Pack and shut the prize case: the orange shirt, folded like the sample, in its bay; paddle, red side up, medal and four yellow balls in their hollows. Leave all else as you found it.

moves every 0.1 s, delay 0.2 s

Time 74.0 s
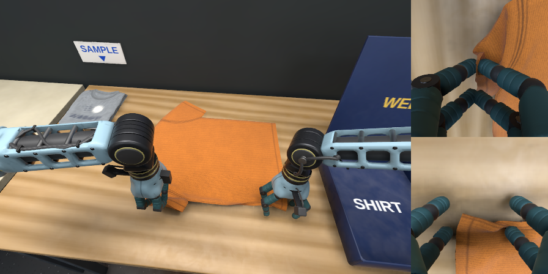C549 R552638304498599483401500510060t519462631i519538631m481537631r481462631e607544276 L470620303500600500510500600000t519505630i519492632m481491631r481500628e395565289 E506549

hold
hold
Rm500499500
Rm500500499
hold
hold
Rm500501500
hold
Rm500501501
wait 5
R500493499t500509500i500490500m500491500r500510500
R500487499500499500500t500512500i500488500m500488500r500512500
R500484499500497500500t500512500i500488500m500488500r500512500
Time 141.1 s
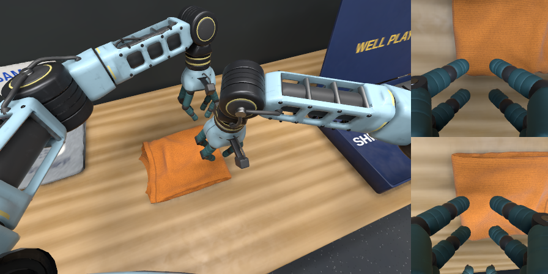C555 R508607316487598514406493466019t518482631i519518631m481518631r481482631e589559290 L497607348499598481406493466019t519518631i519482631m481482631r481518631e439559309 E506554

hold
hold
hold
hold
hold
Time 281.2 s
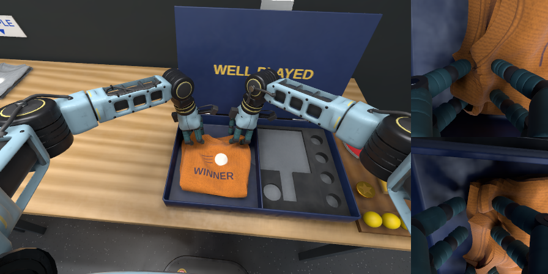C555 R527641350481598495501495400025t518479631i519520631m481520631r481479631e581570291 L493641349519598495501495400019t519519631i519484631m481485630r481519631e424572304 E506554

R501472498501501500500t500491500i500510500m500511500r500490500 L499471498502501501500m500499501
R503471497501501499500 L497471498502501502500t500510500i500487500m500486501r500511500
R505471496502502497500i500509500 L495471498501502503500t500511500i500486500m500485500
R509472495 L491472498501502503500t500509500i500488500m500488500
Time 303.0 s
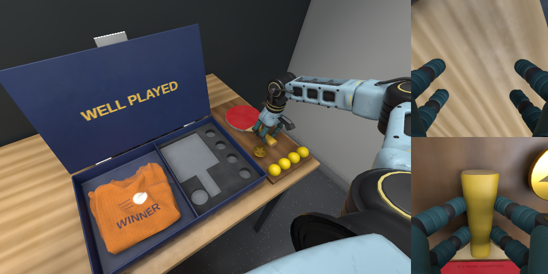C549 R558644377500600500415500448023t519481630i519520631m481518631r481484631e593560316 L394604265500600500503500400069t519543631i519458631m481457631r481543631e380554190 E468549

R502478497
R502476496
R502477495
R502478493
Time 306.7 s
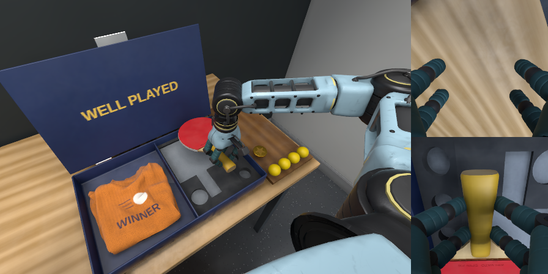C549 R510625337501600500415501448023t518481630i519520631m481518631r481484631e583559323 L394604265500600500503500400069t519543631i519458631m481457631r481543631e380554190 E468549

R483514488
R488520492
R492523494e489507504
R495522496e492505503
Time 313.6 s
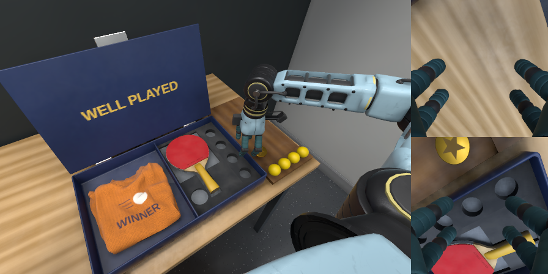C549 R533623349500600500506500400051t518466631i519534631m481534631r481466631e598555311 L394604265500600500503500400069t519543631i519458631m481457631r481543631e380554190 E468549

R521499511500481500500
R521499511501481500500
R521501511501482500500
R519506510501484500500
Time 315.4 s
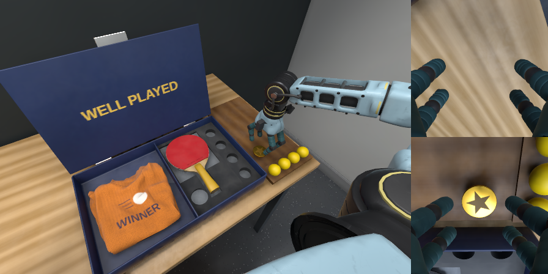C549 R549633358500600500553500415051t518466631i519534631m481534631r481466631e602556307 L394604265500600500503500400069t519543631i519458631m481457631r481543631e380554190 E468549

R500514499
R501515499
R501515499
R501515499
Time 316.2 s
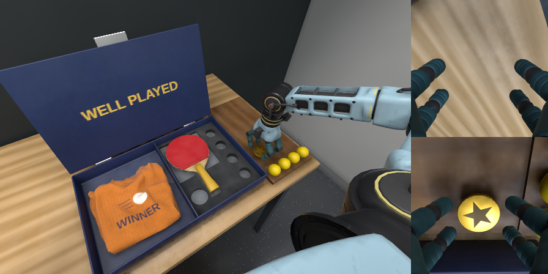C549 R549642358500600500553500415051t518466631i519534631m481534631r481466631e600557309 L394604265500600500503500400069t519543631i519458631m481457631r481543631e380554190 E468549

hold
hold
Rt500505500i500495500m500495500r500505500
hold
Rt500505500i500495500m500495500r500505500
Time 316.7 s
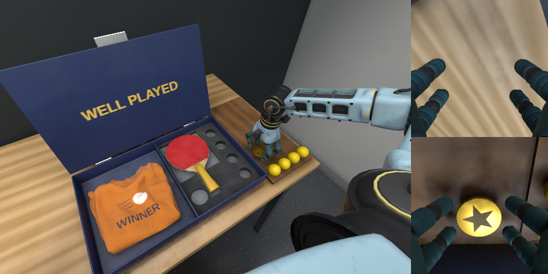C549 R549643358500600500553500415051t518466631i519534631m481534631r481466631e600558309 L394604265500600500503500400069t519543631i519458631m481457631r481543631e380554190 E468549

Rt500505500i500495500m500495500r500505500
Rt500505500i500495500m500495500r500505500
Rt500505500i500495500m500494500r500505500
Rt500505500i500495500m500494500r500505500
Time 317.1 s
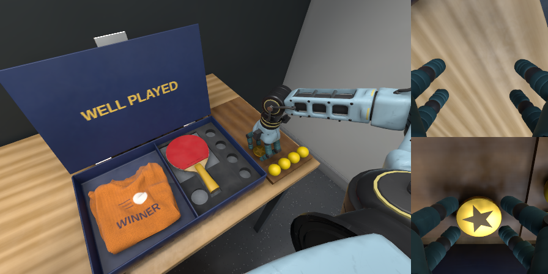C549 R549643358500600500553500415038t518473631i519528631m481528631r481472631e600558309 L394604265500600500503500400069t519543631i519458631m481457631r481543631e380554190 E468549

Rt500499500i500495500m500499500r500505500
Rt500502499i500497499m500496498r500503499
Rt500506499i500492498m500490497r500509498
Rt500510497i500487496m500484495r500514496
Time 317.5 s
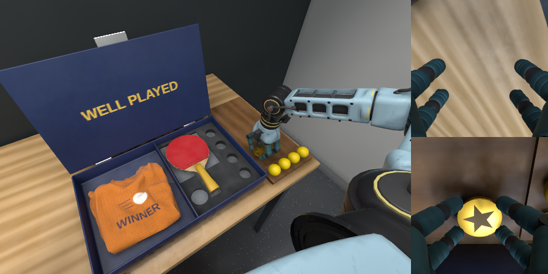C549 R549643358500600500553500415033t518475631i519524631m481526632r481475631e600558309 L394604265500600500503500400069t519543631i519458631m481457631r481543631e380554190 E468549

Rt500510497i500486495m500484495r500515495
Ri500487496
Rt500508498
Rr500514496
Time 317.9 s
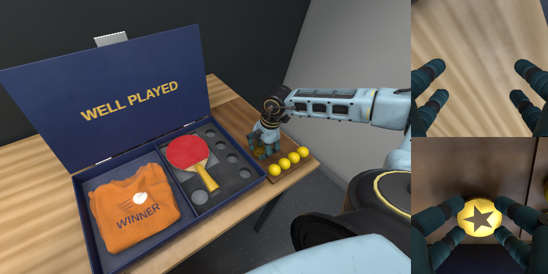C549 R549643358500600500553500415028t519478630i519522630m481524631r481476631e600558309 L394604265500600500503500400069t519543631i519458631m481457631r481543631e380554190 E468549

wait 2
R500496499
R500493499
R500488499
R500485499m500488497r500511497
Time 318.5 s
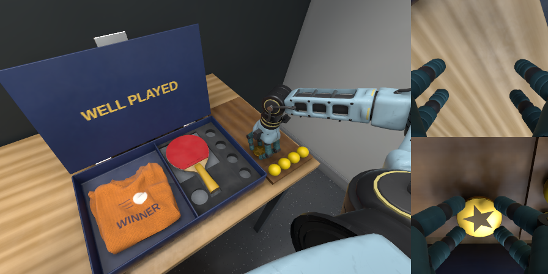C549 R549642358500600500553500415024t519480630i519520630m481521630r481479630e600557309 L394604265500600500503500400069t519543631i519458631m481457631r481543631e380554190 E468549

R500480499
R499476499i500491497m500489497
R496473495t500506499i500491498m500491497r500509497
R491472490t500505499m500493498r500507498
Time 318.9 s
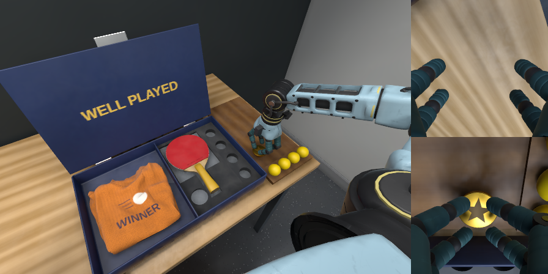C549 R549637358500600500553500415012t519484629i519513628m481512628r481486628e601557308 L394604265500600500503500400069t519543631i519458631m481457631r481543631e380554190 E468549

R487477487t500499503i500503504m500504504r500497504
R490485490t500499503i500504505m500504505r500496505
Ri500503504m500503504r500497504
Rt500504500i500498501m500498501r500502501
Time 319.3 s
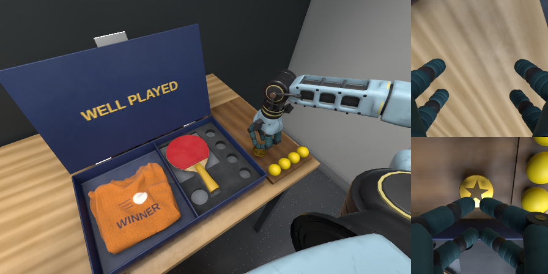C549 R546629355500600500553500415008t519487630i519511630m481510630r481489630e602555306 L394604265500600500503500400069t519543631i519458631m481457631r481543631e380554190 E468549

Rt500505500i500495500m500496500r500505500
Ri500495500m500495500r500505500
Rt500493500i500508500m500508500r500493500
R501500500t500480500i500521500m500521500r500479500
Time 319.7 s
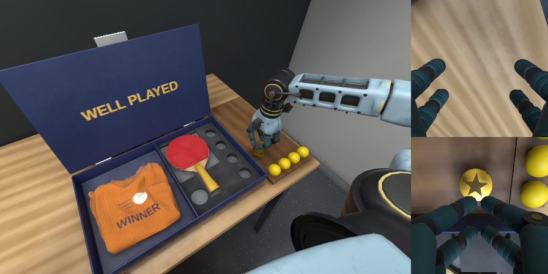C549 R546628355500600500553500415000t519491631i519508631m481508631r481492631e602555306 L394604265500600500503500400069t519543631i519458631m481457631r481543631e380554190 E468549

R502501501t500476500i500525500m500525500r500475500
R503502502
R504504502
R505505503
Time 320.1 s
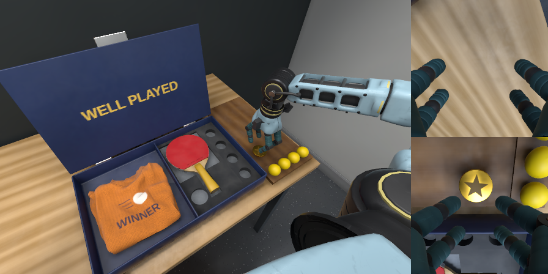C549 R546629355500600500553500415040t519470631i519527632m481527631r481472632e602555307 L394604265500600500503500400069t519543631i519458631m481457631r481543631e380554190 E468549

R506507504m500502500
R506507505i500501500
R506508505
R504508504
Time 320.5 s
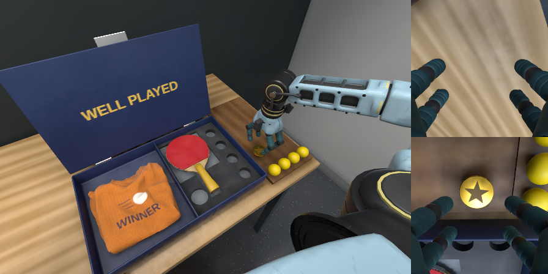C549 R548631357500600500553500415051t519466631i519533631m481534631r481466631e602555307 L394604265500600500503500400069t519543631i519458631m481457631r481543631e380554190 E468549

R503508503
R502508501
R502508500
R501509499
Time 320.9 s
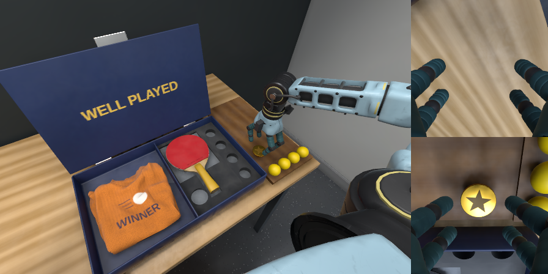C549 R549634358500600500553500415051t519466631i519534631m481534631r481466631e601556307 L394604265500600500503500400069t519543631i519458631m481457631r481543631e380554190 E468549

R501509499
R500510499
R500510499
R500510499
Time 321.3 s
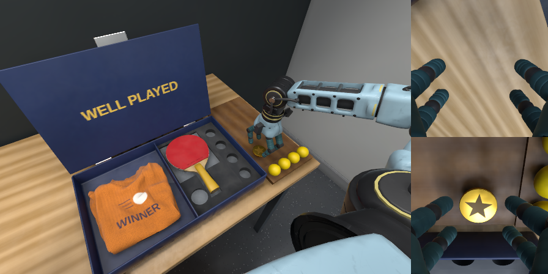C549 R549636358500600500553500415051t519466631i519534631m481534631r481466631e601556308 L394604265500600500503500400069t519543631i519458631m481457631r481543631e380554190 E468549

R500510499
R501510499
R501510499
R500509499
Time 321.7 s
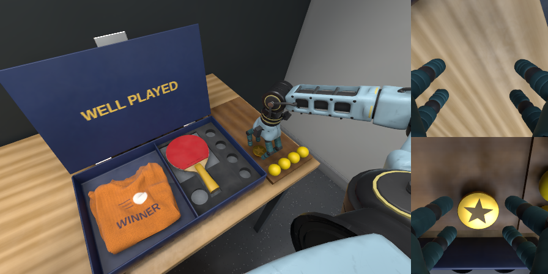C549 R549640358500600500553500415051t519466631i519534631m481534631r481466631e600557309 L394604265500600500503500400069t519543631i519458631m481457631r481543631e380554190 E468549

R500508499
R500507499
R500505499
hold
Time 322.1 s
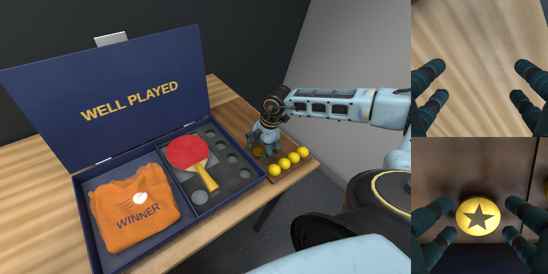C549 R549643358500600500553500415051t519466631i519534631m481534631r481466631e600558309 L394604265500600500503500400069t519543631i519458631m481457631r481543631e380554190 E468549

hold
hold
Rt500505500i500495500m500495500r500505500
hold
Rt500505500i500495500m500495500r500505500
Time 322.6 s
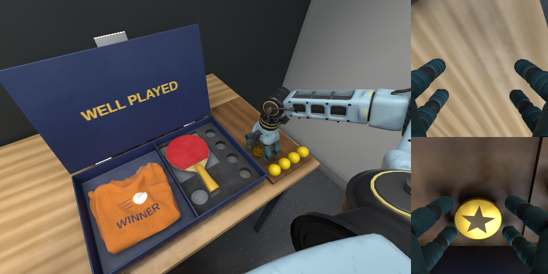C549 R549644358500600500553500415050t519467631i519533631m481533631r481467631e599558309 L394604265500600500503500400069t519543631i519458631m481457631r481543631e380554190 E468549

Rt500505500i500495500m500495500r500505500
Rt500505500i500494500m500495500r500506500
Rt500505500i500494500m500495500r500506500
Rt500505500i500494500m500495500r500506500
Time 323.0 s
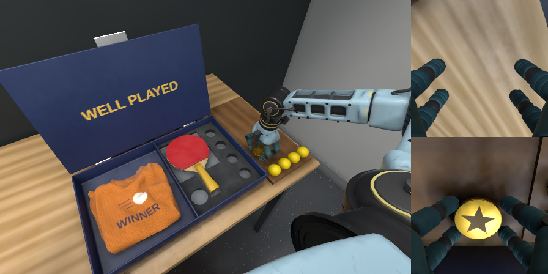C549 R549644358500600500553500415038t519473631i519528631m481528631r481472631e599558309 L394604265500600500503500400069t519543631i519458631m481457631r481543631e380554190 E468549

Rt500502500i500496499m500497499r500504499
R501500499t500506498i500488497m500489497r500511497
Rt500511496i500481493m500482494r500518493
Rt500513495i500479492m500480493r500521492
Rr500520493
Rt499511497i500480493
hold
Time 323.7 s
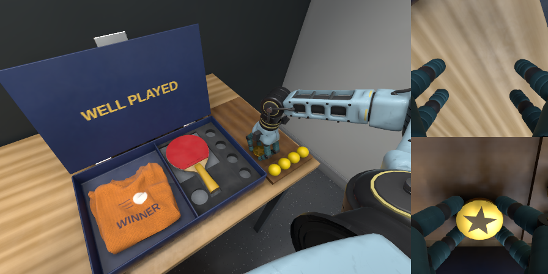C549 R549644358500600500553500415030t519477630i519524631m481524631r481476631e599558309 L394604265500600500503500400069t519543631i519458631m481457631r481543631e380554190 E468549

hold
R500498499
R500496499
R500494499
R500492499
R500491499
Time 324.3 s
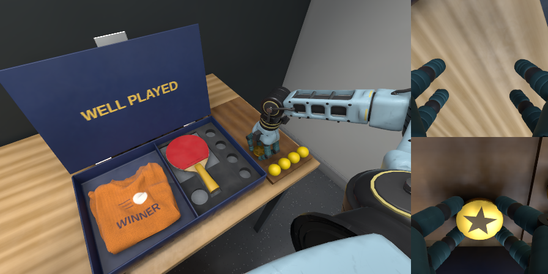C549 R549644358500600500553500415030t519477630i519523631m481524631r481477631e600558309 L394604265500600500503500400069t519543631i519458631m481457631r481543631e380554190 E468549

R500491499
R500490499
R500491499
R500492500
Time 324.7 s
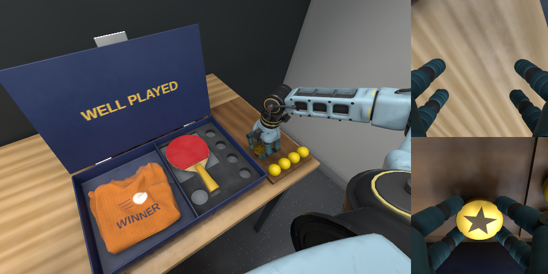C549 R549642358500600500553500415030t519477630i519523631m481524631r481477631e600557309 L394604265500600500503500400069t519543631i519458631m481457631r481543631e380554190 E468549

R500493499
hold
R500497499
hold
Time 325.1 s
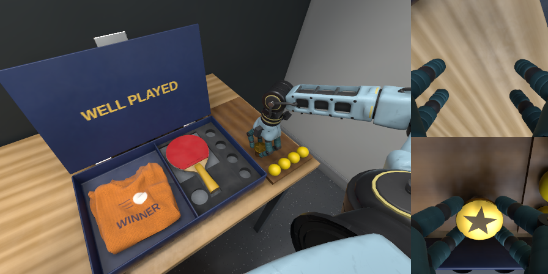C549 R549639358500600500553500415030t519477630i519523631m481524631r481477631e601557308 L394604265500600500503500400069t519543631i519458631m481457631r481543631e380554190 E468549

hold
R500496499
R500492498
R500486498
R499483497
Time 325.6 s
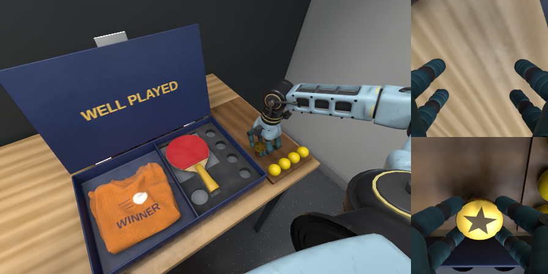C549 R549638358500600500553500415030t519477630i519523631m481524631r481477631e601557308 L394604265500600500503500400069t519543631i519458631m481457631r481543631e380554190 E468549

R497480496
R495480495
R492482492
R489485489
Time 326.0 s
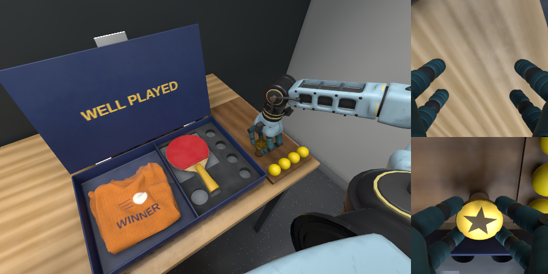C549 R549633358500600500553500415030t519477630i519523631m481524631r481477631e602556307 L394604265500600500503500400069t519543631i519458631m481457631r481543631e380554190 E468549

R483488484
R478491480
R473493477
R470495476
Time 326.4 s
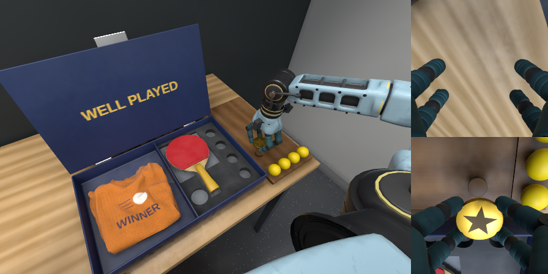C549 R545628354500600500553500415030t519477630i519523631m481524631r481477631e602555307 L394604265500600500503500400069t519543631i519458631m481457631r481543631e380554190 E468549

R470496475
R471498476
R473499477
R473499477
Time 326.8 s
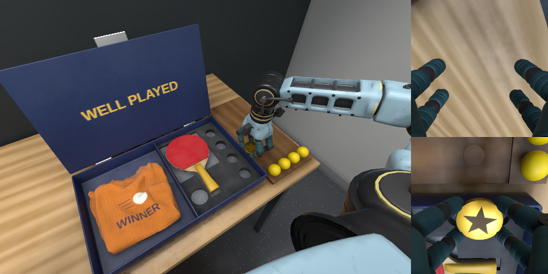C549 R535627347501600500553500415030t519477630i519523631m481524631r481477631e600556309 L394604265500600500503500400069t519543631i519458631m481457631r481543631e380554190 E468549

R473499477
R473499477
R474500477
R474500477e484504514
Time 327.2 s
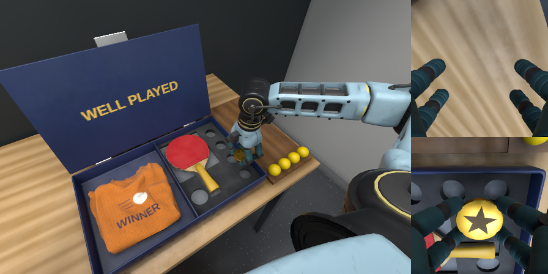C549 R528627341501600500553500415030t519477630i519523631m481524631r481477631e597558312 L394604265500600500503500400069t519543631i519458631m481457631r481543631e380554190 E468549

R474500477e484504514
R473499477500500501500e481503515
R473500477
R473499477
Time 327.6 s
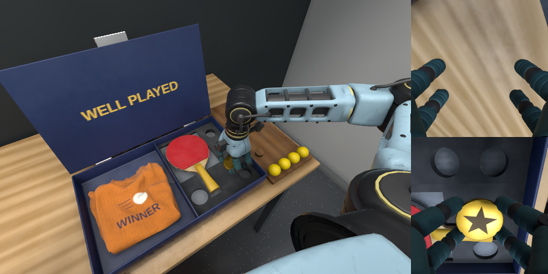C549 R518627333501600500553500415030t519477630i519523631m481524631r481477631e591560318 L394604265500600500503500400069t519543631i519458631m481457631r481543631e380554190 E468549

R474500478
R474500478
R473501478
R472502478
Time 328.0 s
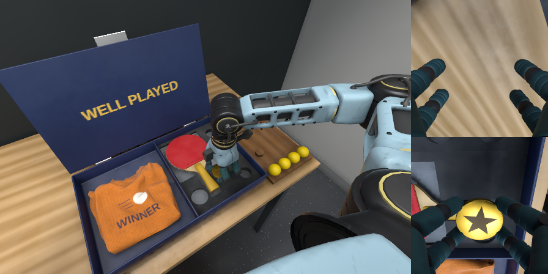C549 R509627326500600500553500415030t519477630i519523631m481524631r481477631e584561322 L394603265500600500503500400069t519543631i519458631m481457631r481543631e380554190 E468549

R473506478
R475509480
R481513485
R489514490
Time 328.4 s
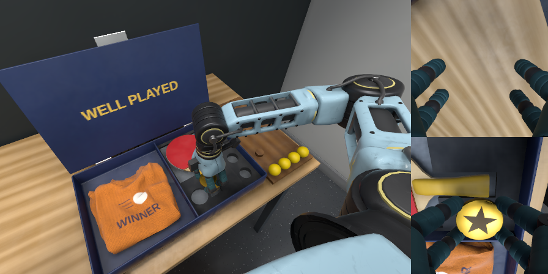C549 R501628320500600500553500415030t519477630i519523631m481524631r481477631e577564326 L394603265500600500503500400069t519543631i519458631m481457631r481543631e380554190 E468549

R495515495
R499516497
R500515498
R501512499
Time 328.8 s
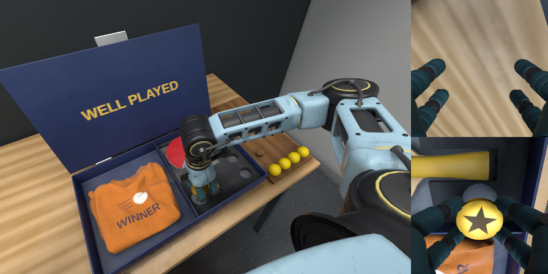C549 R496633316500600500553500415030t519477630i519523631m481524631r481477631e571568327 L394603265500600500503500400069t519543631i519458631m481457631r481543631e380554190 E468549

R501508500
hold
hold
hold
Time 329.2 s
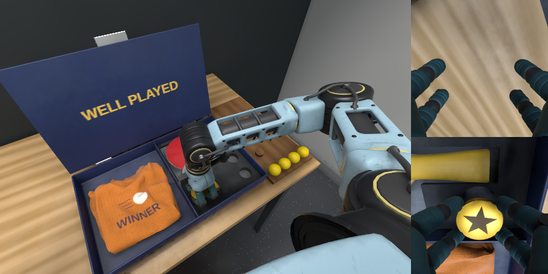C549 R496637316500600500553500415030t519477630i519523631m481524631r481477631e571569327 L394603265500600500503500400069t519543631i519458631m481457631r481543631e380554190 E468549

R501499499
hold
R501500499
R500501499
R500503499
R500505499
R501507500
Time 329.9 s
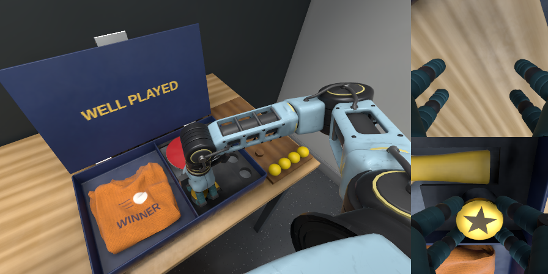C549 R496637316500600500553500415030t519477630i519523631m481524631r481477631e571569327 L394603265500600500503500400069t519543631i519458631m481457631r481543631e380554190 E468549

R501507500
R501508500
R501507499
R501507499
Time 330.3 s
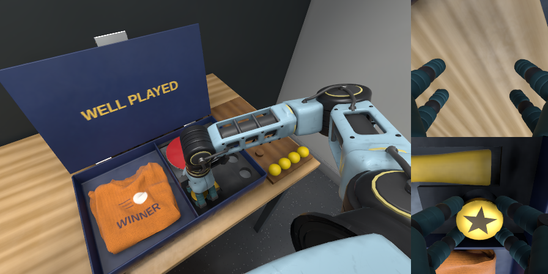C549 R496640316500600500553500415030t519477630i519523631m481524631r481477631e570570327 L394603265500600500503500400069t519543631i519458631m481457631r481543631e380554190 E468549

R501505499
R501504499
hold
hold
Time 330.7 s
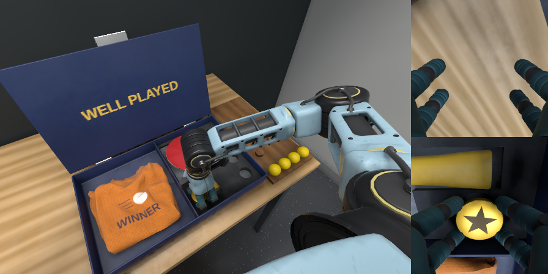C549 R496642316500600500553500415030t519477630i519523631m481524631r481477631e570571327 L394603265500600500503500400069t519543631i519458631m481457631r481543631e380554190 E468549

hold
R501500499t500506499i500490497m500491498r500510498
Rt500501500i500501500m500501500r500501500
Rt500498500i500502500m500502500r500498500
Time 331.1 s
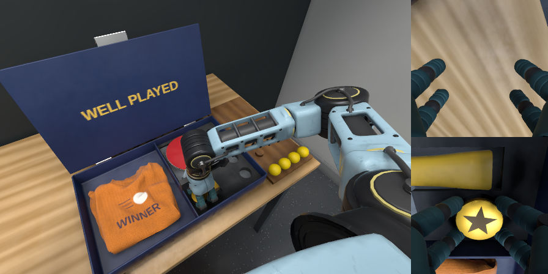C549 R496642316500600500553500415030t519477630i519523631m481523630r481476631e570571327 L394604265500600500503500400069t519543631i519458631m481457631r481543631e380554190 E468549

R501500500t500496500i500504500m500504500r500496500
Rt500493500i500508500m500507500r500492500
Rt500493500i500510500m500508500r500492500
Rt500496500i500510500r500492500
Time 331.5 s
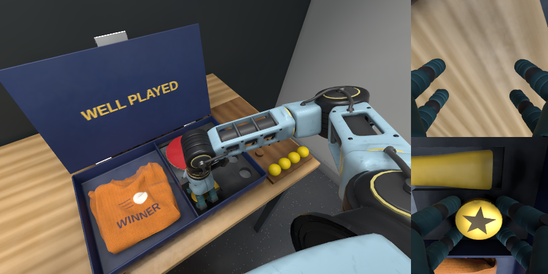C549 R496642316500600500553500415035t519473631i519525631m481526630r481473631e570571327 L394604265500600500503500400069t519543631i519458631m481457631r481543631e380554190 E468549

Ri500508500m500503500r500494500
Ri500505501m500501501
hold
Rt499502500i500496500m500496500r500504500
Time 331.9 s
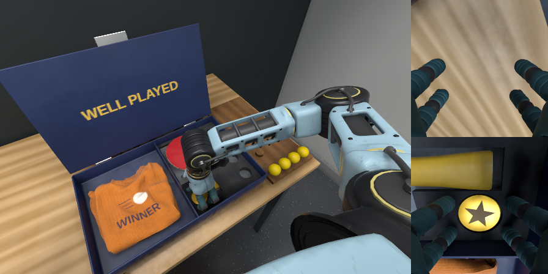C549 R496642316500600500553500415051t519468631i519535631m481532631r481465631e570571327 L394603265500600500503500400069t519543631i519458631m481457631r481543631e380554190 E468549

Rt499506500i500489499m500490499r500511499
R501499499t500510498i500483497m500485497r500517497
R500495499t500513497i500479495m500481495r500520495
R501490499t500497501i500503501m500505501r500496501
R501485500
